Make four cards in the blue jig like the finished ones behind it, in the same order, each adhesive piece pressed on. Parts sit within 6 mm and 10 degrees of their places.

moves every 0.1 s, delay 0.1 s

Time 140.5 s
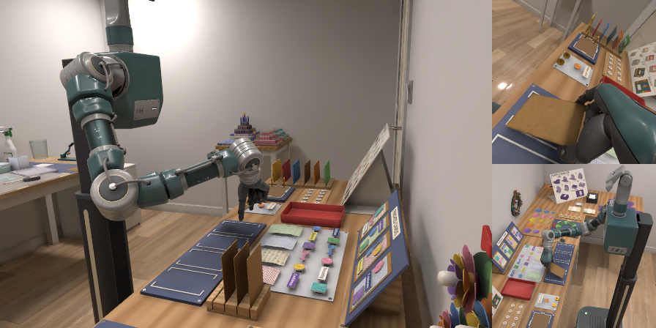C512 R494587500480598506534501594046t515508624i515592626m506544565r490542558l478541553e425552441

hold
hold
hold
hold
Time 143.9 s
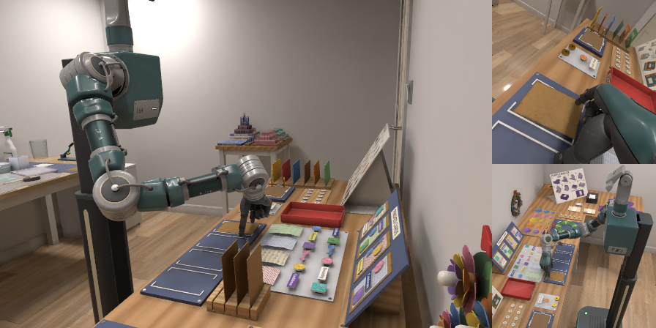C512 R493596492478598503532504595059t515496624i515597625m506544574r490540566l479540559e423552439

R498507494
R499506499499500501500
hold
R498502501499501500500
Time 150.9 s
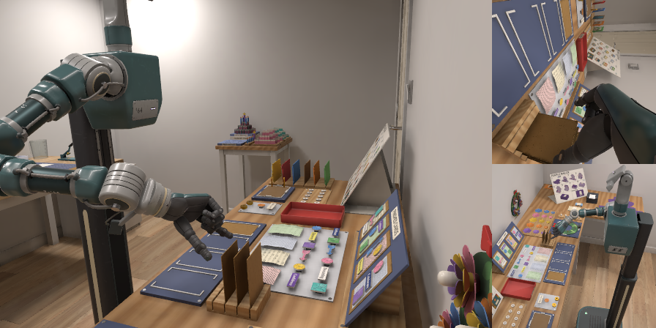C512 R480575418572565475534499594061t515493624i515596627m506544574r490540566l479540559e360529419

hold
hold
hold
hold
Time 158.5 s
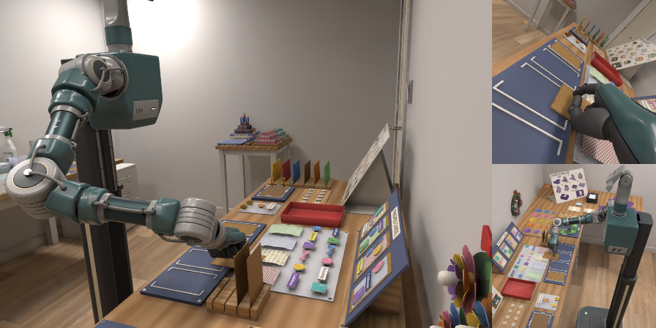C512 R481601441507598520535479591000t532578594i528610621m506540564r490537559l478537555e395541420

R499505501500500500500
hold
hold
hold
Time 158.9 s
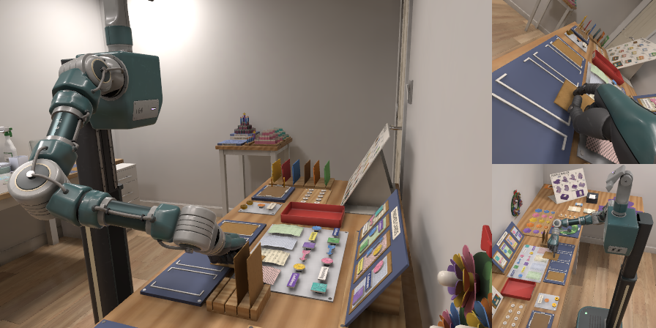C512 R481603441507598520535479591000t532578594i529611621m506540564r490537559l478537555e395541420

R499500500
R498500498499499500500
R496500497499498500500
R496501497i500498501
R495501499i501497501
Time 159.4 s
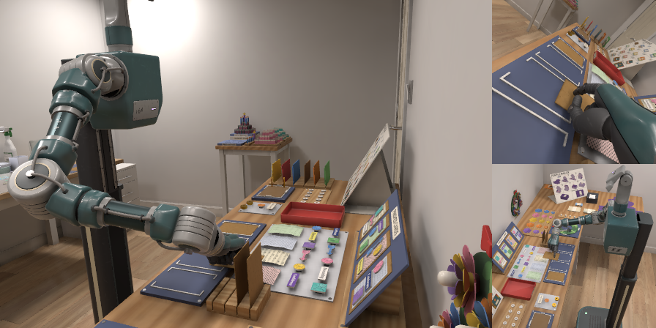C512 R480603440506598520534479592000t532578594i529612620m506540564r490537559l478537555e395541420

R494501501500499500500
R493501502i500496502
R493501502499499501500i500496502
R494500502
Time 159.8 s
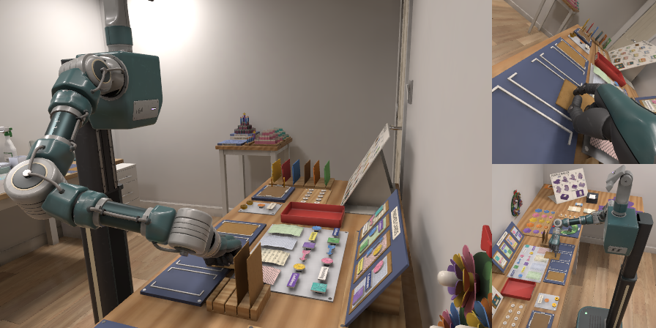C512 R477603440506598520533479592000t532578594i529612621m506540564r490537559l478537555e393541419

R494501502
R493501503i501496501
R493501503499499500500
R494501502i501496501
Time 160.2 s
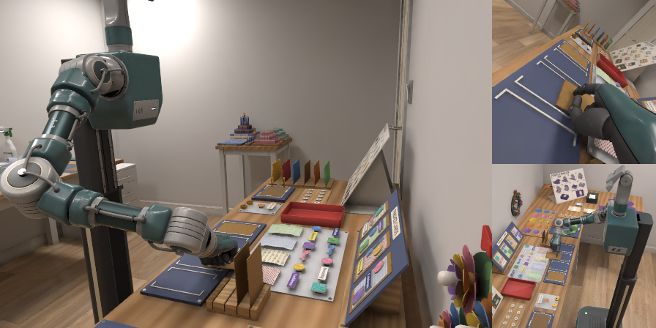C512 R475603440506598520532479592000t532578594i529611621m506540564r490537559l478537555e391540419

R494501502i500496501
R493500502
R493500502i500496502
R494501502499499500500i500496502
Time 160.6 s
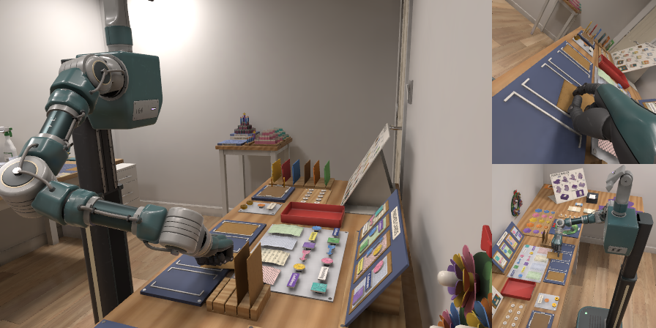C512 R472603440506598520532479592000t532578594i529609622m506540564r490537559l478537555e389539418

R494501503
R495501503i500497501
R497500502
hold
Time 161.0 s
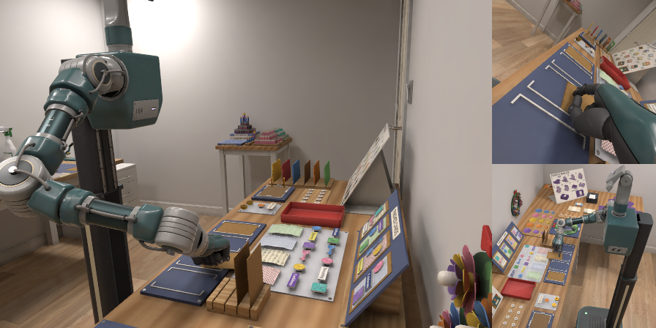C512 R471602441506598520531479593000t532578594i528609622m506540564r490537559l478537555e387539418

hold
Ri501498501
R498501502
R496500502499502500500i501498500
R494500502
R493501502500502500500i501498500
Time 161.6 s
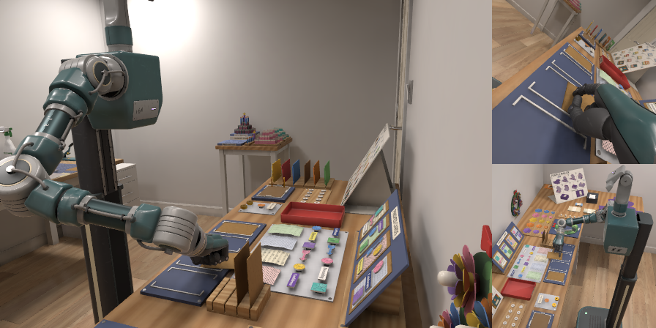C512 R469603441506598520533479592000t532578594i529609621m506540564r490537559l478537555e385538418

R494500502500503500500
R494500503
R494500503499502500500
R494500502499502500500
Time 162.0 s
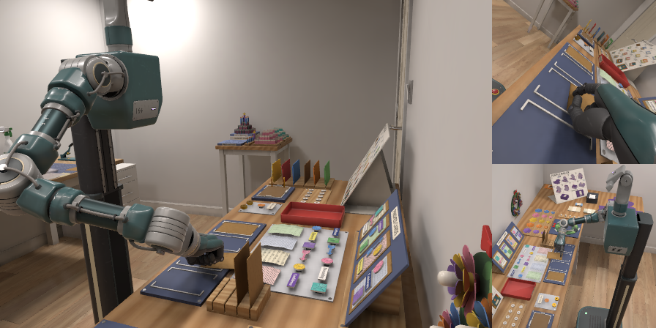C512 R467603441507598520537479591000t532578594i529609621m506540564r490537559l478537555e382537418

R494500502499502500500i500498501
R495500503
R494501503500501500500
R494500503500501500500i500499501
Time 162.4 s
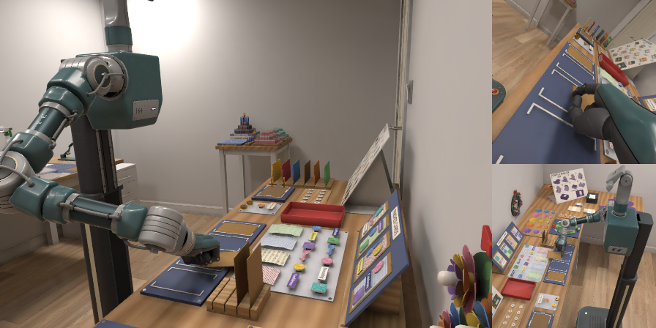C512 R465603442507598520539479590000t532578594i529608622m506540564r490537559l478537555e379536418

R494500504500501500500i500500501
R495500504499501500500i500501500
R495500503499501500500
R495500503500501500500i500499500
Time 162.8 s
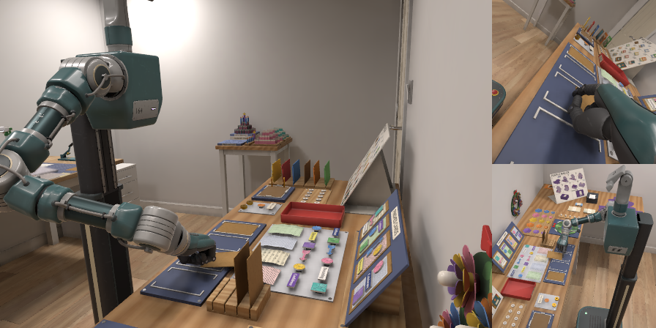C512 R463603443507598519540480589000t532578594i529609622m506540564r490537559l478537555e376535418

R495500503500501500500i500501499
R494500503i500500499
R494500503500501500500i500501499
R495500504
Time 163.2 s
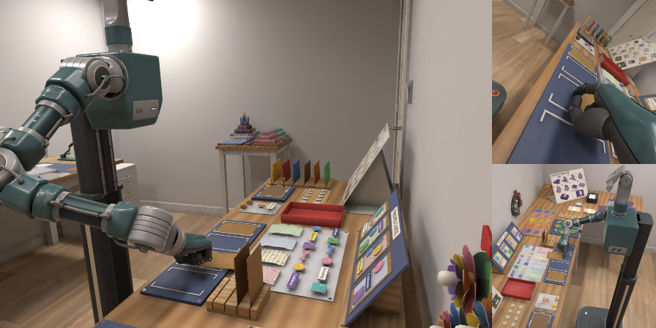C512 R460603444508598519542479589000t532578594i529610621m506540564r490537559l478537555e374534417

R495501504500501500500
R495501504
R495500503499501500500i500499501
R494501503
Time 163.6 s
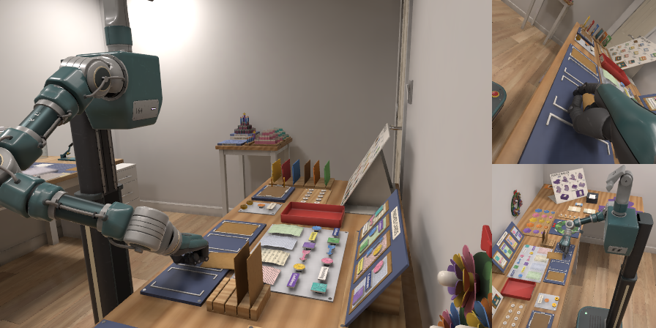C512 R458603445508598519543479588000t532578594i529610621m506540564r490537559l478537555e372533418

R494501503500501500500
R494501504500501500500
R494500504
R494500503500501500500
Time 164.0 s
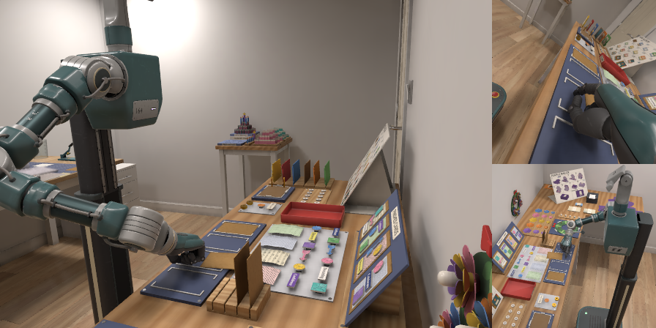C512 R456603446508598519544479587000t532578594i528611621m506540564r490537559l478537555e370532418

R494501503i501497501
R495500504499501500500
R496500503
hold
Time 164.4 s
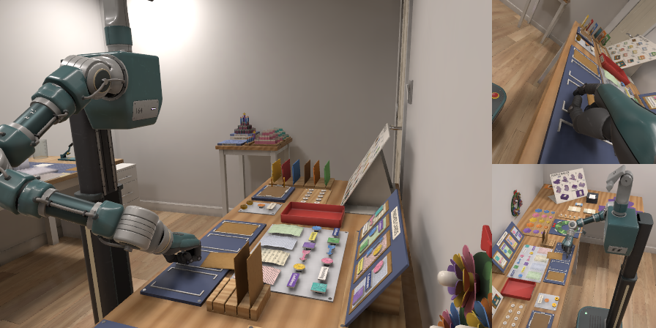C512 R454603446509598519545479587000t532578594i528610621m506540564r490537559l478537555e367531418

hold
R503491500500499500500i501497501
R510482497500498500500
R527486489499495500500i501500500
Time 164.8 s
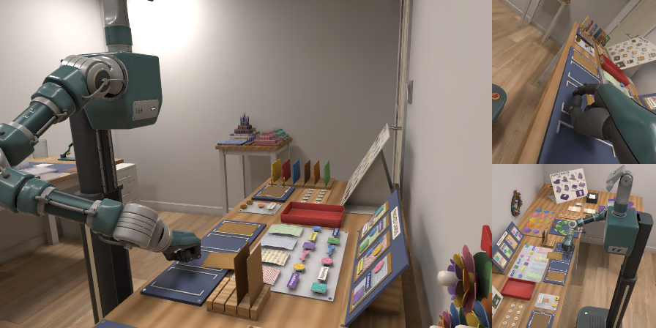C512 R457599445508598519543479588000t532578594i529608622m506540564r490537559l478537555e369530416

R542496483499492500500i500502499
R549500481500491501500
R547501482500492501500
R535502487500494500500
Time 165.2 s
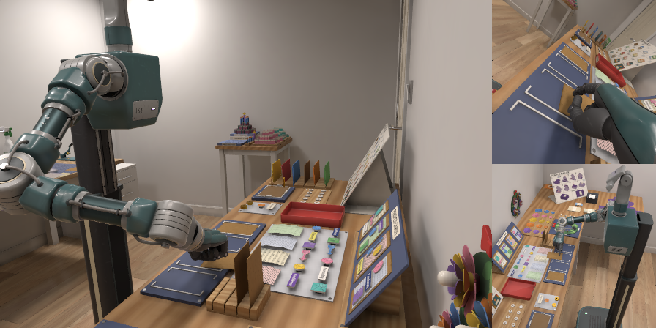C512 R475600438505598520533479592000t532578594i529610621m506540564r490537559l478537555e391539418

R521503493500496499500
R509506497
R502508500499499500500
hold
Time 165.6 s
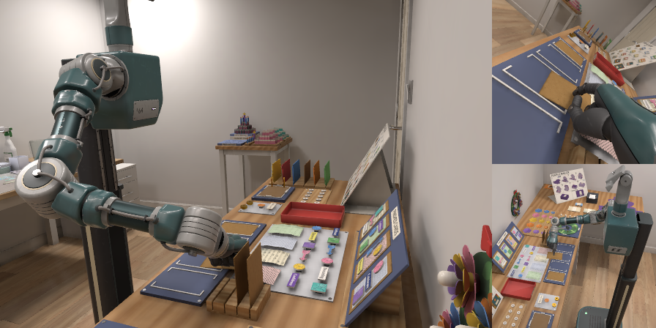C512 R481602436505598520530479593000t532578594i529610621m506540564r490537559l478537555e399541420

R499501501
hold
Ri499499501
R499501501500501500500
R498501500500503500500
R497500499499505500500
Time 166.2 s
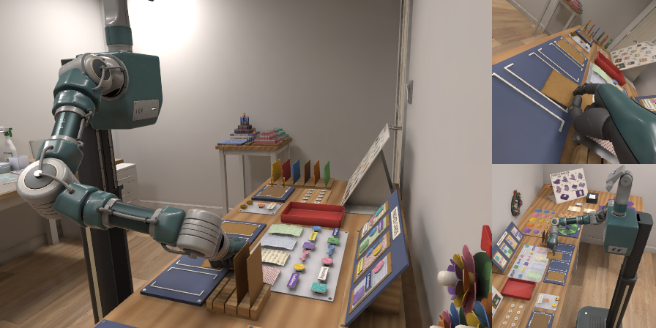C512 R481603436505598521530479593000t532578594i529611621m506540564r490537559l478537555e398541420

R496500498499507500500
R496501497499507500500
R496501498499507500500i499497501
R497501498499506500500
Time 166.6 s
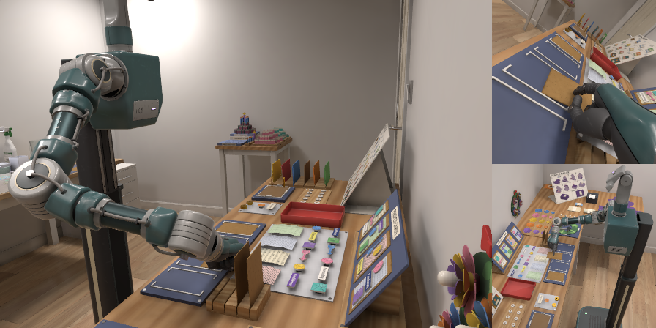C512 R480603435507598520539479590000t532578594i529612621m506540564r490537559l478537555e394541420

R498501499499504500500i499495502
hold
Ri499494502
hold
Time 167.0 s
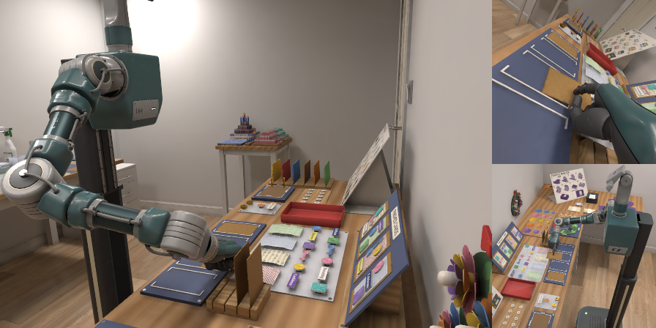C512 R479603434508598520543479588000t532578594i529612621m506540564r490537559l478537555e392541419

Ri498493503
Ri498493503
Ri498492503
R499498501
R499494501
R499488500
R500480501
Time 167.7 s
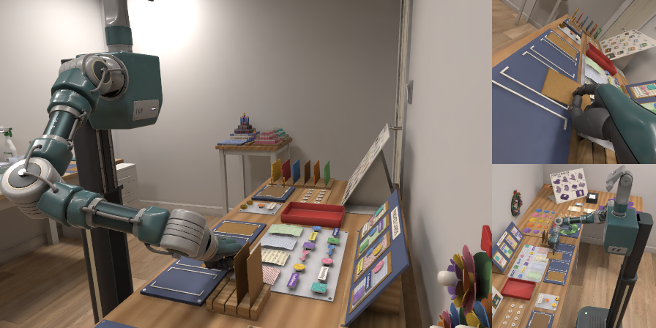C512 R479601434508598519543480588000t532578594i528606623m506540564r490537559l478537555e391540419

R500470502500500500500i501503499
R499464502i501505498
R499469501
R500478501
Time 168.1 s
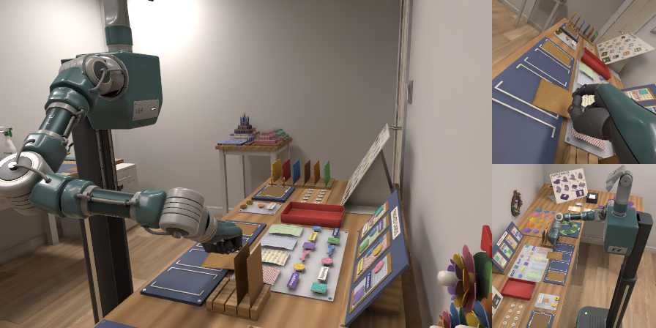C512 R479589434508598519543480588000t532578594i528608622m506540564r490537559l478537555e389535415

R500488501
hold
hold
hold
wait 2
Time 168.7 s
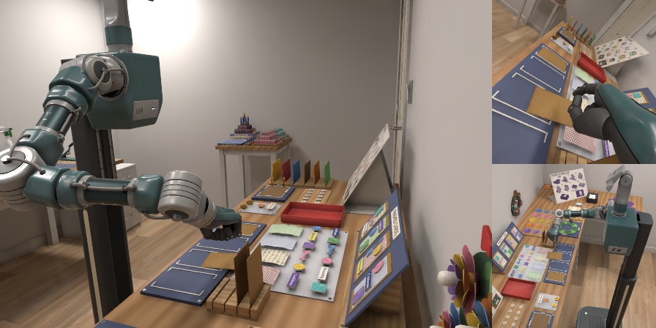C512 R479585434507598519543480588000t532578594i528609621m506540564r490537559l478537555e389534414

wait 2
Rt500499502
Rt499485515i496500501m500500501
Rt494456530i492497502m500501505r500500502l500500501
Rt489431528i489496502m501501506r501501503l501500501
Rt486431513i491496502m501502507r500502506l501501504
